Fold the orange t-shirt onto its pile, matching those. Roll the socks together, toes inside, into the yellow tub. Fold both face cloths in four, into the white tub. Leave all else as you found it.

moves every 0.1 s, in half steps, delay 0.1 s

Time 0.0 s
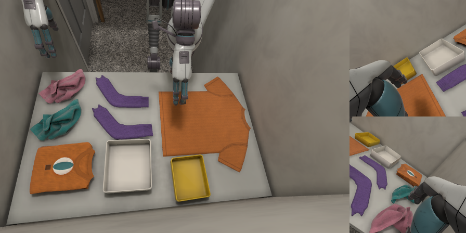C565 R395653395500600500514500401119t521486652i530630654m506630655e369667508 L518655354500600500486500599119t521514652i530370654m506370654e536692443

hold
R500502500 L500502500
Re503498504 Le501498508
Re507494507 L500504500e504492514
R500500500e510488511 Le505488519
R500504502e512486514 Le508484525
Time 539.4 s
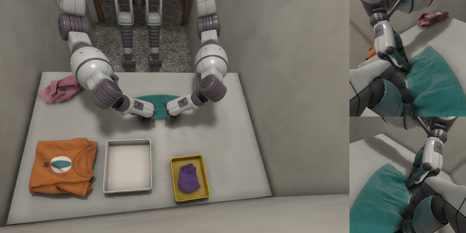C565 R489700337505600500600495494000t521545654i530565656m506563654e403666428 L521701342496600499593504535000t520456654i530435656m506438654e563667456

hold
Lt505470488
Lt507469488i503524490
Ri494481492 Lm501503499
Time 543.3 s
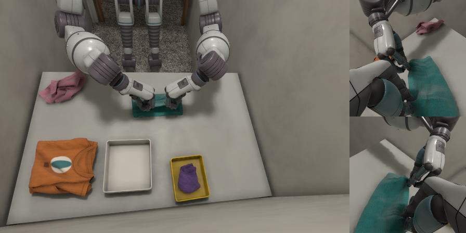C565 R487686346504599490600495494000t518551653i531564655m507561653e397669434 L520686352499599489594505534000t520453654i530434656m507444651e567669464

R498490512496500501500 L498490514496500497500
R498488514496500501500 L496488514496500497500
R498488516496500499500 L498488514496500499500
R497486518494500499500 L498486516494500499500
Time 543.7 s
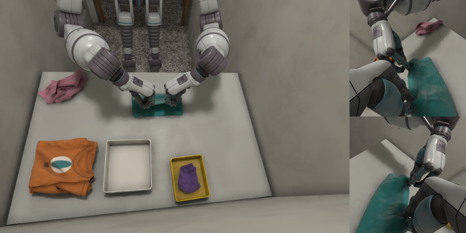C565 R487683348503599486600496494000t518551653i531564655m507561653e395669435 L519683354501599486594504534000t520453654i530434656m507444651e568669467

R497486522494500501500 L497484522494500497500
R496484524492500501500 L496484526492500497500
R496482526492500501500 L496484528492500497500
R496486530492500501500 L496488530492500497500
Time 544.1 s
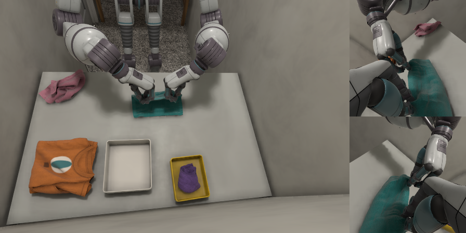C565 R486680352503598481600496494000t518551653i531564655m507561653e393671439 L519680358502598481594505534000t520453654i530434656m507444651e569670471

R497490532492500501500e490512529 L496490530492500497500
R495496534492500501500 L495496532490500497500
R495500534490498500500 L495498534490500497500
R495500532490498500500 L495500534490500497500e499512544
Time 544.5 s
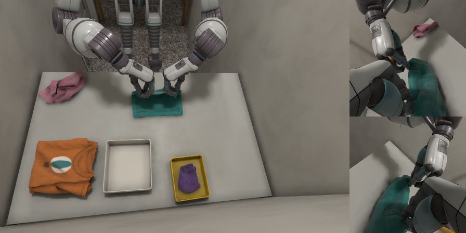C565 R485678359503597475600496495000t518551653i531564655m507561653e390673444 L518678364504597475594505534000t520453654i530434656m507444651e571672478

R495500532490500500500 L495502532490500497500
R496500530490500500500 L494502529490500497500
R496502528492500501500 L496502526492500497500
R498502524494500501500 L496500524494500497500
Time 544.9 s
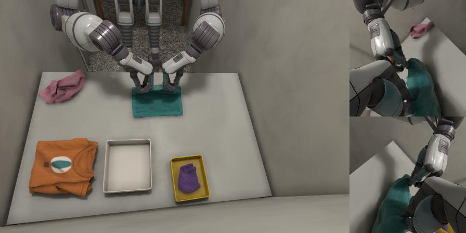C565 R484678364503595469600496495000t518551653i531564655m507561653e386674451 L517678370507595469594505534000t520453654i530434656m507444651e571674486

R499502522494500501500 L497500520494500497500
R497500518494500501500 L497502518494500497500
R496500516496500501500 L497502518
R498500514496500499500 L498500514496500499500
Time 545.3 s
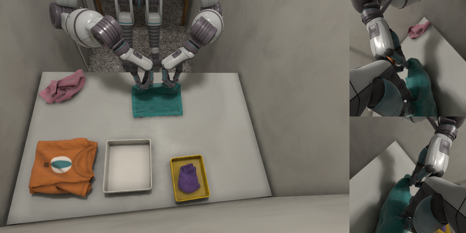C565 R484678369502593464600496496000t518551653i531564655m507561653e384675455 L516678374508593465594504534000t520453654i530434656m507444651e572675492

L499500508
hold
hold
R500500500
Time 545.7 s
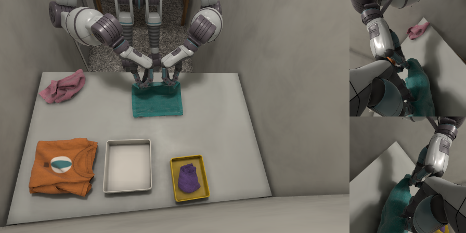C565 R484678370502593462600496496000t518551653i531564655m507561653e383676457 L516678376508593463594505534000t520453654i530434656m507444651e572675495

R500500500 L500502498
R501502496502500500500 L501502496502500500500
R501506490504500501500 L501504490504500501500
R502508486504500501500e511502492 L502506486506500501500
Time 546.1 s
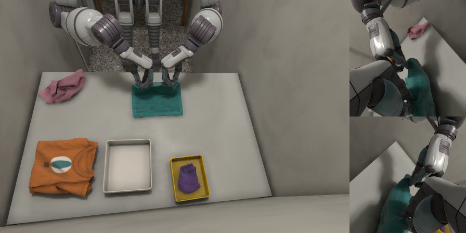C565 R484678370502593463600496496000t518551653i531564655m507561653e383675457 L516678375508593464594505534000t520453654i530434656m507444651e572675494

R502510484506500499500 L502510484506500501500
R502510484506500499500 L502510484506500503500
R501508482508500499500 L503508482506500503500
R501512480508500499500 L503512478508500503500e490498474
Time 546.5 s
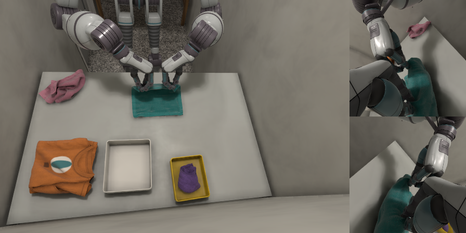C565 R484680367503594467600496495000t518551653i531564655m507561653e385675455 L516680372507594468594504534000t520453654i530434656m507444651e572674491

R504514474510500500500 L504514474510500503500e488498470
R504516472510500500500 L504514472510500503500
R504516470510500500500 L506516471510500503500
R505516468510500500500 L507516469510500503500
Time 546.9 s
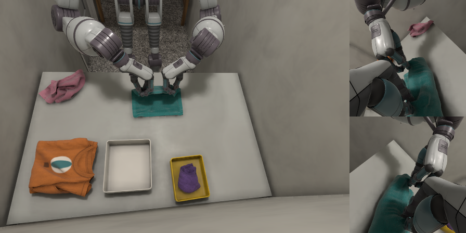C565 R485683362503597474600496495000t518551653i531564655m507561653e387674450 L517683367505596474594504534000t520453654i530434656m507444651e570674485

R505516466510500500500 L505516466510500503500
R503518466510500500500 L505518466510500503500
R503518466510500500500 L505518468512500504500
R505518468510500500500 L504518470510500503500
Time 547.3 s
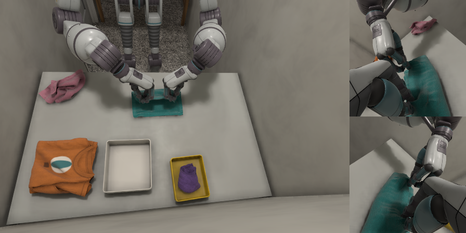C565 R486687355503598481600496495000t518551653i531564655m507561653e390673444 L518687361502598481594504534000t520453654i530434656m507444651e569672477

R504518472510500500500 L504518470510500503500
R504520476510500500500 L504520474510500503500
R504518476508500499500 L503516478508500503500
R503516480508500499500 L503516480506500503500
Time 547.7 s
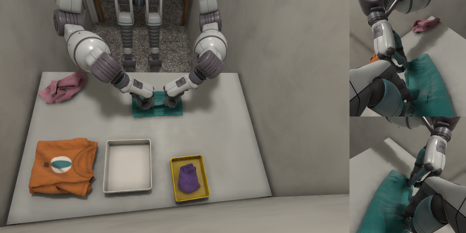C565 R487690351503599488600496495000t518551653i531564655m507561653e394671439 L519691356500599488594504535000t520453654i530434656m507444651e568671470

R501514482506502499500e518498489 L503514482506500503500
R500512484506502499500 L502514486506500503500
R502514488506500499500 L502512488506500503500
R501510490 L504512488
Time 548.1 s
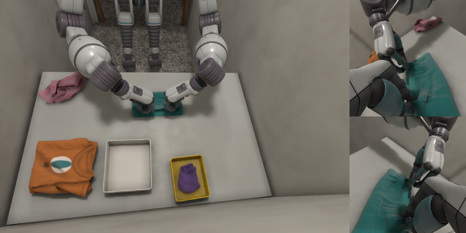C565 R487694347504600493600495494000t518551653i531564655m507561653e397670436 L519694353498600493594505535000t520453654i530434656m507444651e567670466

R501510492504500501500 L501508490504500501500
R501506494 L501506496
hold
hold
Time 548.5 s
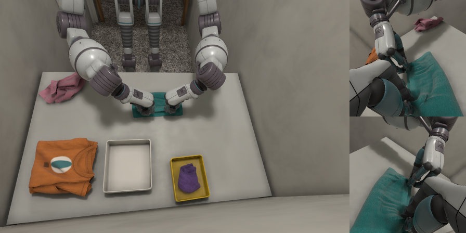C565 R487696345504600496600496494000t518550653i531564655m507561653e399669434 L519696351497600495594504535000t520453654i530434656m507444651e566669464

hold
R498502498 L501502496
R499504494 L501504492
R501506490502500500500 L502506486502500500500
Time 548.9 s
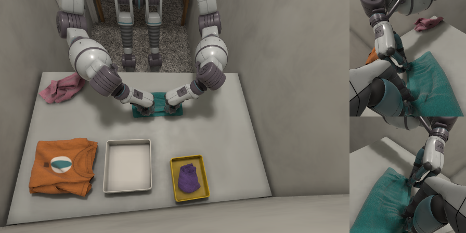C565 R487696345504600496600496494000t518550653i531564655m507561653e399669434 L520696350497600495594504535000t520453654i530434656m507444651e566669464

R504506488504500499500 L502506484504500501500e488498484
R502508488 L502506484504500503500
R500510488504500501500 L502510486
R501506490 L502506486502500500500
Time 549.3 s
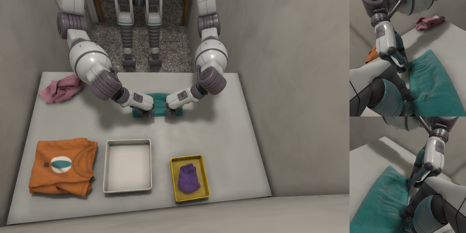C565 R488697343504600498600495494000t518550653i531564655m507561653e400669433 L520697348496600497594505535000t520452654i530434656m507444651e564668461

R503502492 L501504490
L501502494
hold
hold
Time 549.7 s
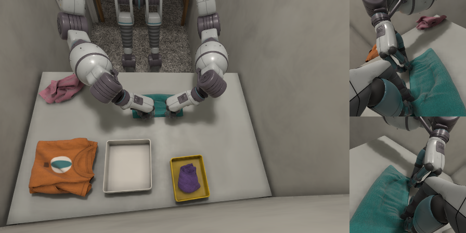C565 R488698341504600499600496494000t518550653i531564655m507561653e401668431 L520698346496600498594504535000t520452654i530434656m507444651e564668459

hold
R496500499t506526489i498480491 L504500501t504471488i499523490
R494500499t505515494i499493497m499503499 L506498501t503483493i499512495m499493501
R492498499t504491500i500510500m499515501 L508498501t503505498i502493499m499478503
R494498499t505479501i501524499m499529504 L506498501t503518501i503479499m500473504
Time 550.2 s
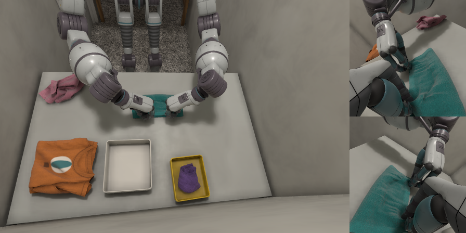C565 R487698341504600499600496494000t517551652i529565655m506562653e400668431 L521698346496600498594504535000t518452653i527432656m506442651e564667459

R492498499t505473501i500524499m500522502 L508500501t502524501i501479500m500479502
R492500499i500517499m500513500 L506498501i500483499m500485500
R492500499t500492500i500506500 L508498501t500508500i500494499m500492500
R494500499t499499500i500501500 L506498501t500501500i500499499m500496500
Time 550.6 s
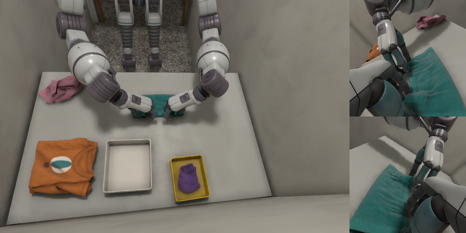C565 R486698341504600499600496494042t522526653i530589654m506588655e399668431 L522698346496600498594504535041t521473653i530411655m506414654e565667459

R494498499m500501500 L508500501
R492498499t500501500 L506500501
R492498499 L508498501
R492498499 L506498501
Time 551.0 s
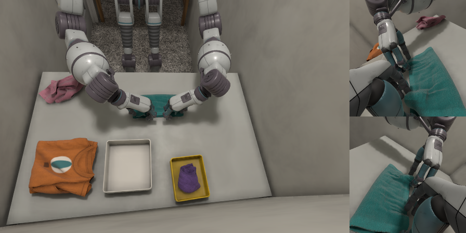C565 R485697341504600499600496494045t521525653i530591654m506590655e398668431 L524698346496600498594504535044t521474653i530410654m506410654e566667459

R494498499 L508498501
R494500499 L506500501
R496500499
L502500500
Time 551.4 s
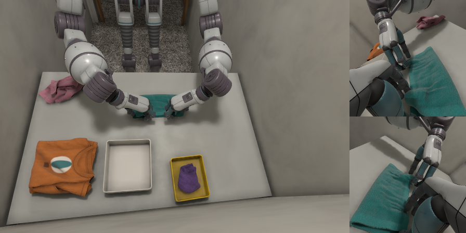C565 R483697341504600499600496494044t521526653i530591654m506590655e398668431 L525697346496600498594504535044t521474653i530410654m506410654e567667460

hold
hold
hold
R498488500 L502488500
R494476501 L506476501
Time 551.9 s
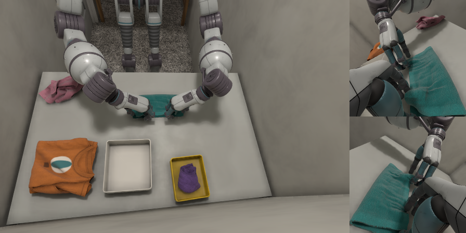C565 R483697341504600499600496494044t521526653i530591654m506590655e397667431 L525697347496600498594504535044t521474653i530410654m506410654e567667460

R492468501 L508468501
R491472503 L508472503
R492472501 L508472503
R492474501 L508472501
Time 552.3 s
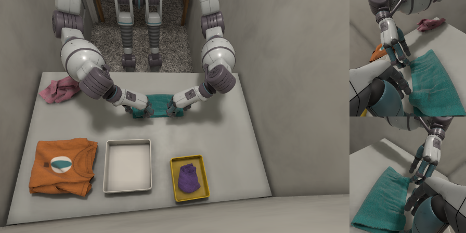C565 R481691341504600499600496494044t521526653i530591654m506590655e396667430 L527691347496600498594504535044t521474653i530410654m506410654e568666459

R494482499 L504482501
hold
hold
hold
R498500502 L497500495500500502500
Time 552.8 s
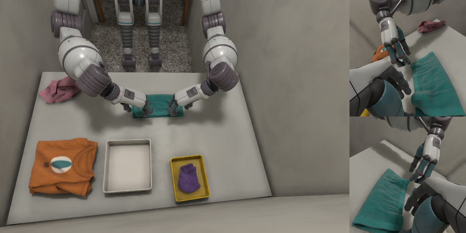C565 R480688341504600499600496494044t521526653i530591654m506590655e395666429 L528688347496600498594504535044t521474653i530410654m506410654e570665459

R493500503502498498500 L491500493500502502500
R490498502 L487500490499502504500
R490498502500498498500 L488500488499502504500
R489498504 L488502488499502504500
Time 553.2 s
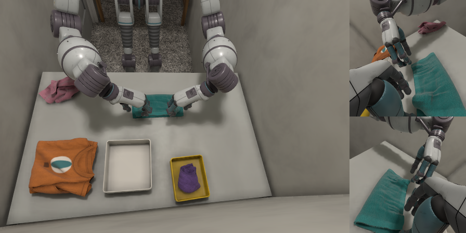C565 R479688341505600500600495495044t521526653i530591654m506590655e394666430 L526688346494600498594506534044t521474653i530410654m506410654e569665457

R489500506500496500500 L488502488497502504500
R487498506 L487504492497504506500
R487498508500496500500 L491506495
R486500512500496500500 L494516497
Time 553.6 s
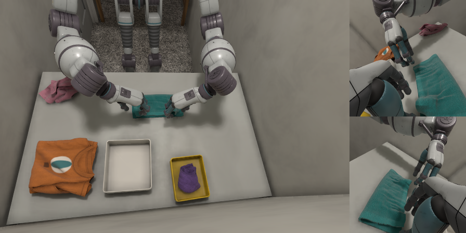C565 R477687342505600500600495497044t521526653i530591654m506590655e392666430 L524689344491600497594509532044t521474653i530410654m506410654e567665456

R486498514500496500500 L496526497
R486500514500496500500 L496532499
R488500514500496500500 L496528501
R490500513500496500500 L494518499
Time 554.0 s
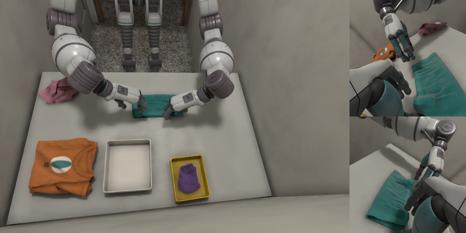C565 R474687345505600500600495499044t521526653i530591654m506590655e389666432 L523692343490599497594510532044t521474653i530410654m506410654e566665456

R492500511502496500500 L490508499
R495500507e501502504 L484498498
R495500505500498500500 L480498497
R497500506500498500500 L478498497
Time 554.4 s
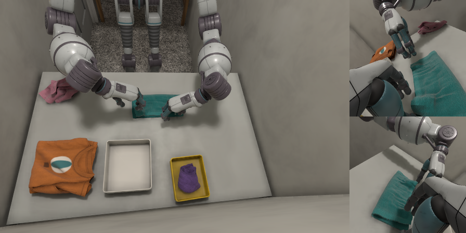C565 R472687347505600500600495502044t521526653i530591654m506590655e388666433 L521695343490599497594510532044t521474653i530410654m506410654e564666456

R495500503500498500500 L478498497500500502500
R497500504500498500500 L478496497
R498500502500498500500 L480498497
R500500502 L482498497
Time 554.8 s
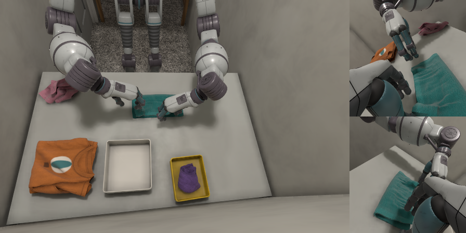C565 R471687348505600500600495503044t521526653i530591654m506590655e387666434 L517695342490599497594511532044t521474653i530410654m506410654e562666455

L486498498
L492498499
hold
L500500500
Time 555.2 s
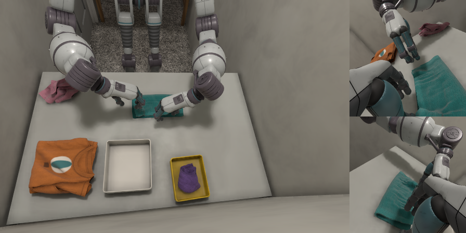C565 R471687349505600500600495504044t521526653i530591654m506590655e387666434 L513694342490599497594511532044t521474653i530410654m506410654e561666454

hold
Rt500501500i500499500m500499500 L500500500
R500500500500498500500t500502500 L504492499e496502499
R500498500t500506499i500497499m500497499 L508482499500498500500
R502498500t500500501i499500500m500499500 L512476500500496500500
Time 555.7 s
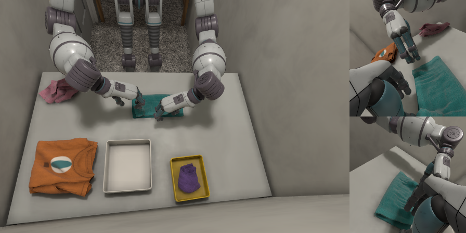C565 R471687349505600500600495505042t521527653i530590654m506589655e387666434 L514693342490599497594511532044t521474653i530410654m506410654e561666454

R504496503t500502500i500498500m500499500 L516472500500494500500
R508498503t500498500i500500501m500501500 L520472501500494500500
R510498503500498500500t500499500 L524472504500494500500
R512498504 L530476504500492500500
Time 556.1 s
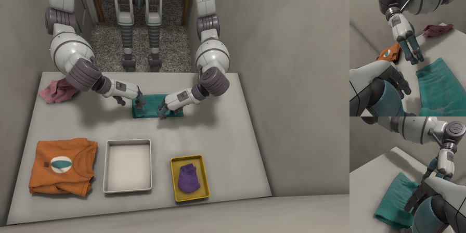C565 R472687349505600500600495505040t521528653i530589655m506589654e388666434 L517688342490599496593511536044t521474653i530410654m506410654e562666454

R516498504500498500500 L536480505500486502500
R523500508500498500500 L545486511497478504500
R531500509500496502500 L550488516497472504500
R541500512500496502500 L557490523497468504500
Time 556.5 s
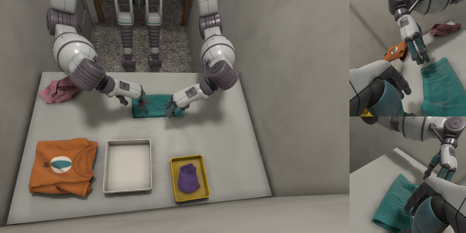C565 R476687350505600500600495507041t521527653i530589655m506589654e389667433 L525684343489599494588513546044t521474653i530410654m506410654e566667458

R545500513500496502500 L559492523497468506500e509520560
R547500513 L559498525495468505500e505522563
R549500511500498500500 L553498524495468505500e501522561
R547502511500498500500 L547500525495470503500e499520559
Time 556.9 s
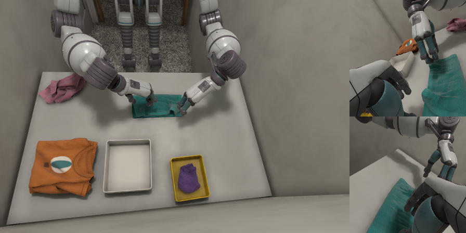C565 R485687353504600500600496509041t521527653i530589655m506589654e394667432 L537682348487599489574517565044t521474653i530410654m506410654e568671470

R543506509500498502500 L539500522495472503500
R541506508 L531500521495474503500
R537510508500498500500 L527504520495476503500
R533510507 L524502518496480501500
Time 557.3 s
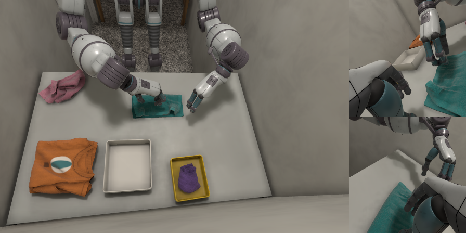C565 R493687354503600500599497510041t521527653i530589655m506589654e400667430 L544682352487598484561521576044t521474653i530410654m506410654e567674482

R530508504 L520500513496484501500
R527508506 L516500513498486502500
R521508505 L512502512498488502500
R514504504500498502500 L507502507500492500500
